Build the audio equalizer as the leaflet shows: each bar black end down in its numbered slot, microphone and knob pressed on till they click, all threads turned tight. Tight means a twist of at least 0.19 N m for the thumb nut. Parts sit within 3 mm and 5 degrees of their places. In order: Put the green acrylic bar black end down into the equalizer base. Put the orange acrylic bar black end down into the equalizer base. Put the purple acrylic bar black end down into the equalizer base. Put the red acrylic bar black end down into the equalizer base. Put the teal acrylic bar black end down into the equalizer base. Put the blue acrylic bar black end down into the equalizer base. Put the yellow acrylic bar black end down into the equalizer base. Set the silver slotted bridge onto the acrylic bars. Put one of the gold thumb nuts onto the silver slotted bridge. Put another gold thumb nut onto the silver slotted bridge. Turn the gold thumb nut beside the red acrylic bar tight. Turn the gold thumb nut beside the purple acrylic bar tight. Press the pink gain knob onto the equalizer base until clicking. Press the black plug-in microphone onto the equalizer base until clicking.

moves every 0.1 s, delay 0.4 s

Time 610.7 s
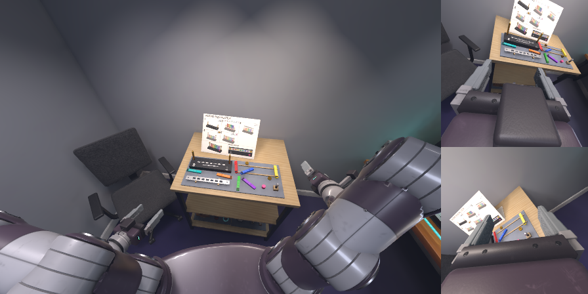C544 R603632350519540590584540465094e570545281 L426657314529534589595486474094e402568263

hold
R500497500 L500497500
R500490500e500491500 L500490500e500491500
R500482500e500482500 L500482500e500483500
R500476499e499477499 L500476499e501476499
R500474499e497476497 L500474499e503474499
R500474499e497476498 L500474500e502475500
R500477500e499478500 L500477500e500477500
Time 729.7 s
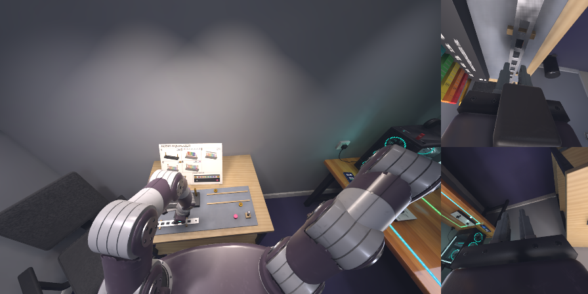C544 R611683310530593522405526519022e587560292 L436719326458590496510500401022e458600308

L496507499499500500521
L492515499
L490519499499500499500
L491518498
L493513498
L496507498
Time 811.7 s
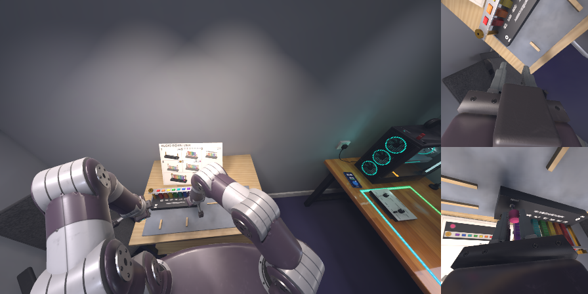C544 R458714354475590536419501442023e493599313 L409682324481593532548537421034e432562285

R501504499
R501504499
R501504499
R501505499
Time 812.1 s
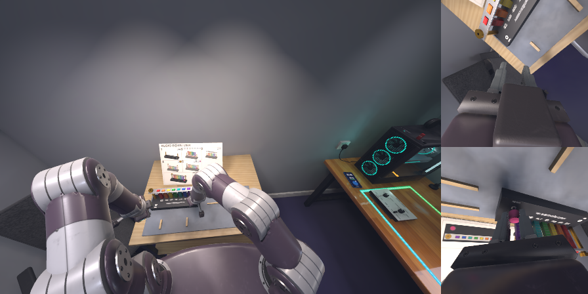C544 R458717354475591535419500442023e493601314 L409682324481593532548537421034e432562285

R501505499
R501503499
R501499499
hold
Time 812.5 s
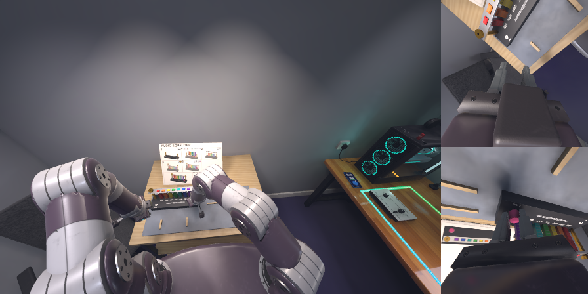C544 R458718354475591535419500442023e493603314 L409682324481593532548537421034e432562285

hold
hold
hold
hold
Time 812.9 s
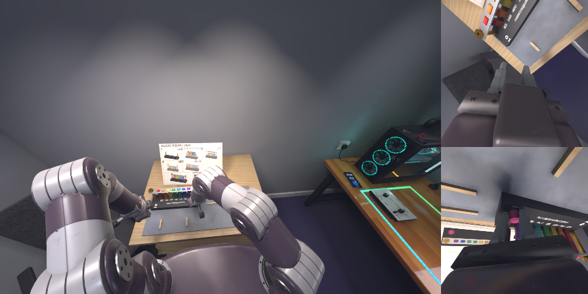C544 R458719354475590535419500442023e493604314 L409682324481593532548537421034e432562285

hold
R501501499
R501503499
R502505499
R502507499
R502510499
R502512499
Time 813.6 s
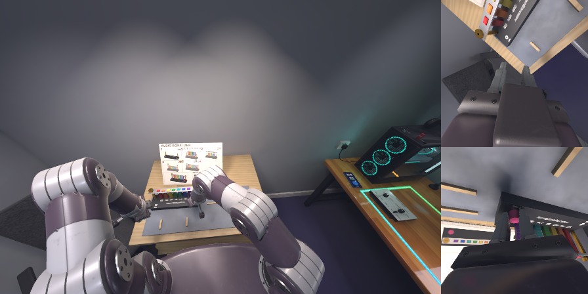C544 R458720354475590535419500442023e493604314 L409682324481593532548537421034e432562285

R502512500
R500500501500500500500
R501500500499500499500
hold
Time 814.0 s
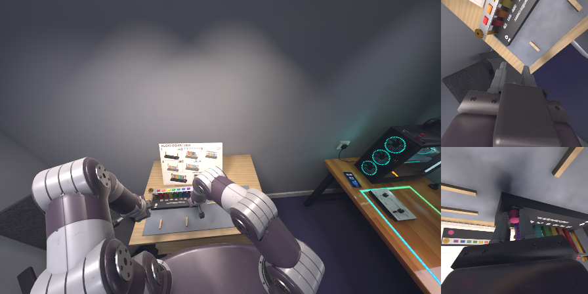C544 R458720355474590536419500442023e493605315 L408682324481593532548538421034e432563286

hold
hold
hold
hold
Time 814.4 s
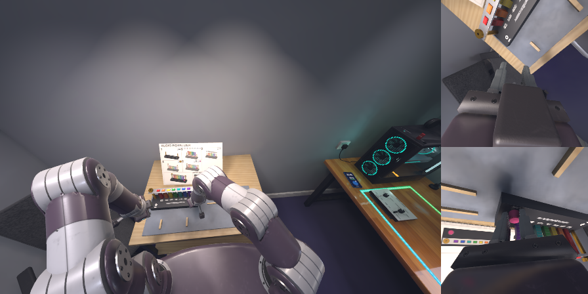C545 R458720354475590535419500442023e493604314 L409682324481593532548537421034e432562285

R501499499
R502498499
hold
hold
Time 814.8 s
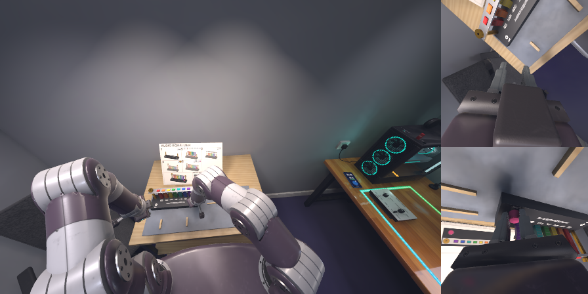C544 R458720354475590535419500442023e493604314 L409682324481593532548537421034e432562285

R502498499500499500511 L502499499500500500497
hold
R502498499
R503492496 L510501499500500499500
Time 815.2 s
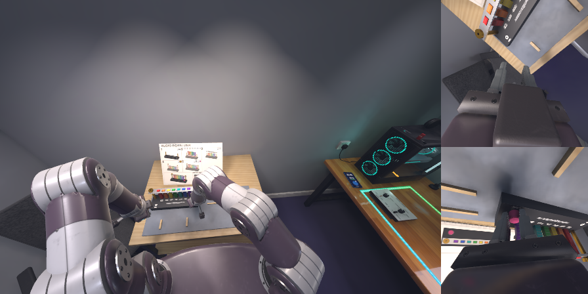C545 R459720354475590535419500442023e493604314 L409682324481593532548537421034e432562285

R505483493 L522503500500501498500
R513479491500501499500 L537506502499502496500
R524480491500502498500 L549509503498503494500
R536482493499502497500 L556510503498503493500
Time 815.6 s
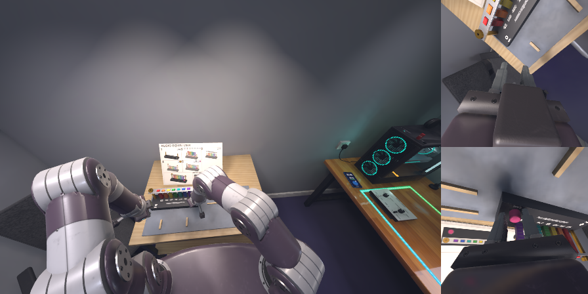C544 R459718354475590535419500441034e494603314 L410682324481593532548537421031e433563285

R547484494499502496500 L558510503498503492500
R553485494500503496500 L558511503498503492500
R554485493500504496500 L558511503499503492500
R554485493500504495500 L558510503499503492500
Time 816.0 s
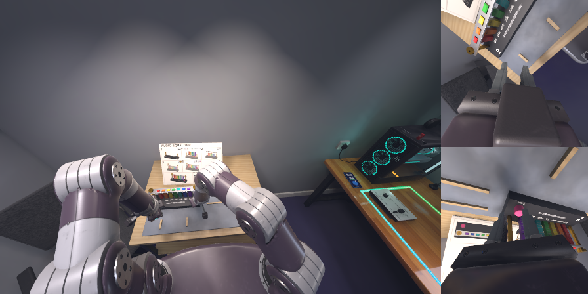C544 R468710351478591535418502443034e498593313 L428686326489595530548532418031e441564290

R554485493499503495500 L558510503498504492500
R554486493499503495500 L557510503498504492500
R555486493500504495500 L558510503499503492500
R555485493500504495500 L558510503499503492500
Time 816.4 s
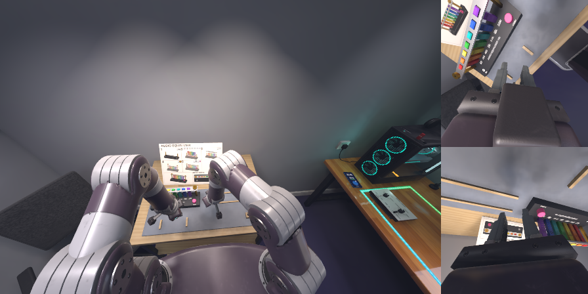C544 R486705349483592536416505446034e506586313 L449690327498596529548526416031e449567293

R553485494500504495500 L557510503498503492500
R554485493500504494500 L557511503498504491500
R554485493500503494500 L556511503498504491500
R553485493499503495500 L555510502498503492500
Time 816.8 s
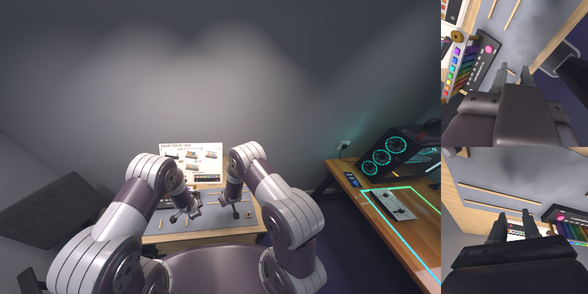C544 R509699346490593536414510450034e518578315 L473695330509596526547519414031e461571297

R553485493499504495500 L556510502498503492500
R553485492500504495500 L556510503499503492500
R553485493500504495500 L555510503499503492500
R553485493500504494500 L555509503498503492500
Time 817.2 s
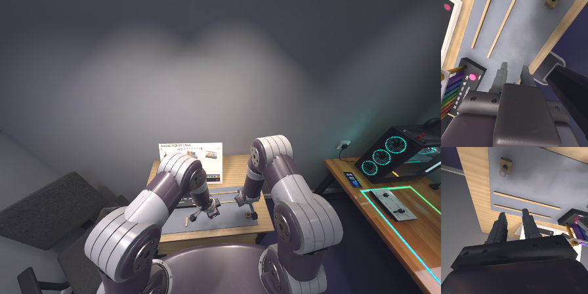C545 R531692344498593536413516453034e532570314 L496699332520595522544512411031e475576303

R551485494500504494500 L553509502498503492500
R544487494500503495500 L543510502499503493500
R534489495500502496500 L530510502499502495500
R520493496 L516507502
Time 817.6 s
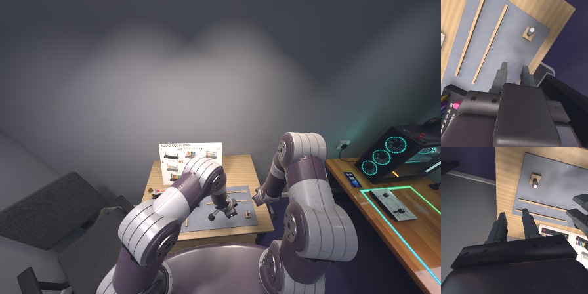C544 R556685342506593536412522458034e551563309 L523704334532593519541504409031e491584306

L506504501
R501498499500501499500 L501502500
L500501500
R500499499
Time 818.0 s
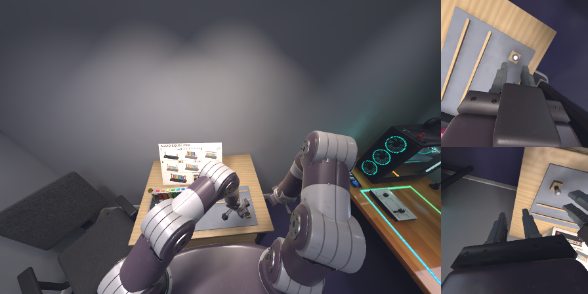C544 R570681340511593535412526460034e558560305 L536708335538591516539500408031e497590307

hold
hold
hold
hold
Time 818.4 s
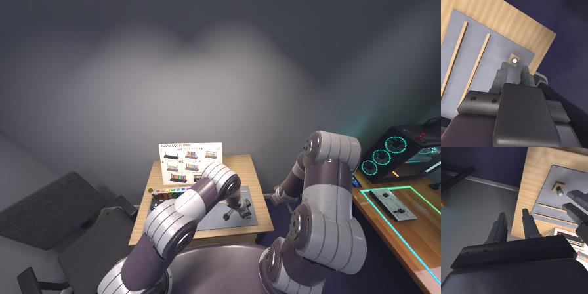C544 R571681340512593535412526461034e559560304 L537710335538591516539500408031e499592307

hold
R498499499 L498500499
R497499499 L497500498
hold
L498499499
R499499499
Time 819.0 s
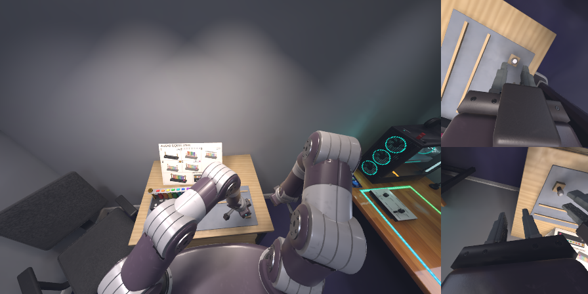C544 R571681340512593535412526461034e559560305 L537710336538591516539500408031e498592308

hold
L500500499
L503506500
L507512502500500499500
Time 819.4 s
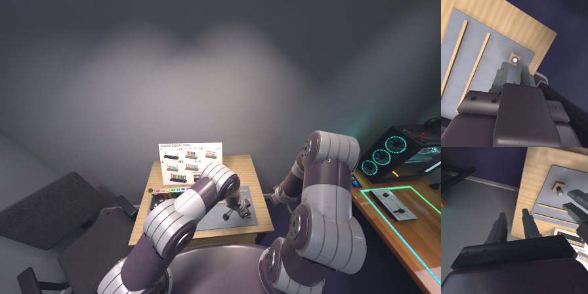C544 R571681340512593535412526461034e559560305 L537710335538591516539500408031e498592308

L508517503
L508518503
L506513502
L503508500
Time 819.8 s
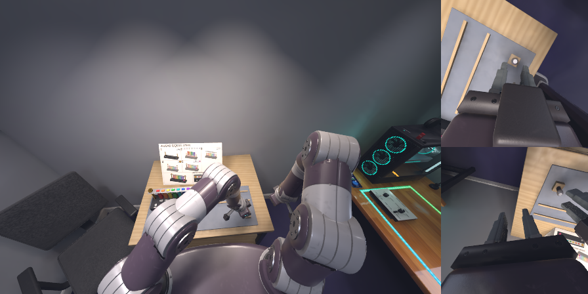C544 R571681340512593535412526461034e559560305 L538712336538591516539500408031e499593308

L501503499
hold
hold
L499499499501500500469
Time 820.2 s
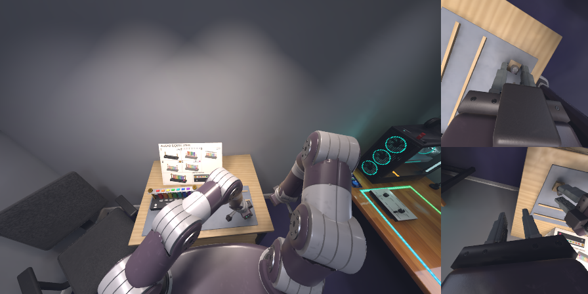C545 R571681340512593535412526461034e558560304 L541719337539591516539500408031e501601309

hold
hold
hold
hold
hold
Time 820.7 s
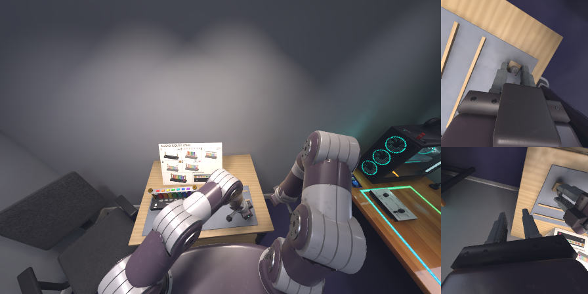C544 R571681340512593535412526461034e559560305 L541719337539591517539500408031e501602309

L499498499
L499490499
L498482499
L490483500500497500500
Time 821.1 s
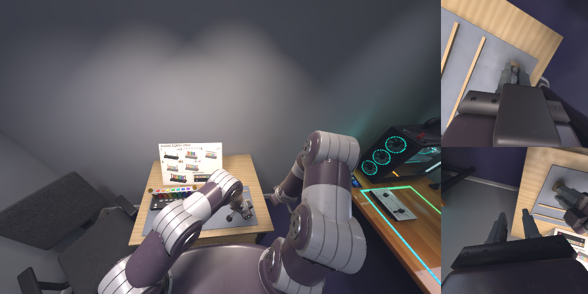C544 R571681340512593535412526461034e559560305 L541719337539591517539500408017e501602309

L479489501500494500500
L464494503500489500500
L451496505500485500500
L443496505500482500500
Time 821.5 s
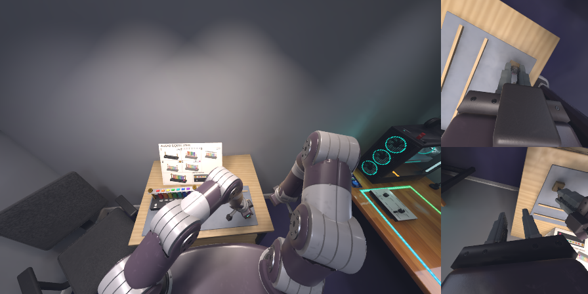C544 R571681340512593535412526461034e558560305 L540714337539590518541500409017e500597308

L441496504500482501500
L441496505500482501500
L441497505500482501500
L441497505500481501500
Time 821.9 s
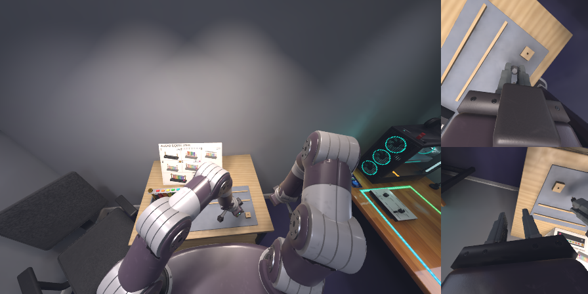C545 R571681340512593535412526461034e559560305 L521712339535590525558500418017e490592310

L440496505501481501500
L440496505501481501500
L441497505500481501500
L441497505500482501500
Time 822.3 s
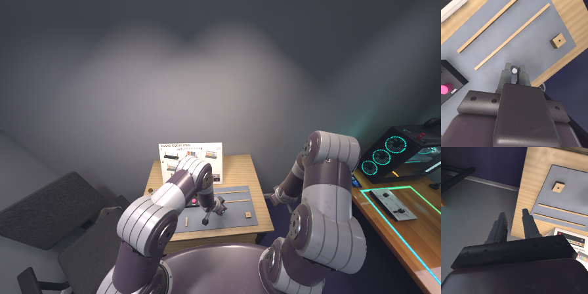C544 R571681340512593535412526461034e559560305 L500711341529590532575500434017e480590312

L440496505500481501500
L441496504500481501500
L441496504500481501500
L441496504500481501500
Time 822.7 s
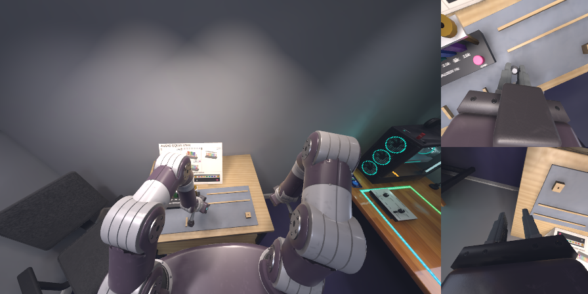C544 R571681340512593535412526461034e559560305 L475709343519590538590500456017e465588315

L441496505500481501500
L440496505501481501500
L441496505501482501500
L441496504500482501500
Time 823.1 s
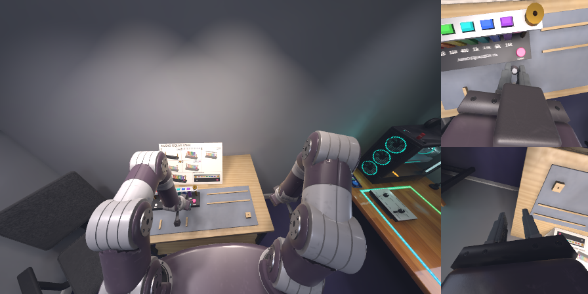C544 R571681340512593535412526461034e559560305 L447708345506591542599500485017e443586315

R500499499 L441496504500481501500
L444497503500482501500
L449497503500484501500
L464503502500489501500
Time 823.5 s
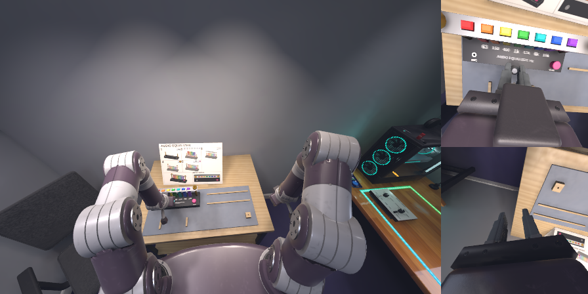C544 R571681340512593535412526461034e559560305 L422706347495590543599500511017e428585312

L480509502500493501500
L492509501
L498505500500499500500
L500503499
